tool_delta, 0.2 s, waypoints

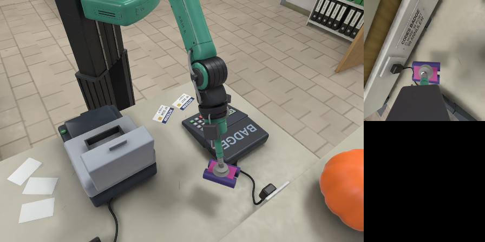R 126 557 314, 20 87 -45, -89 35 29, 0. Camera 659, 2 74 67, 100 -3 0

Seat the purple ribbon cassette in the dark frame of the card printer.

R502500492501501497500
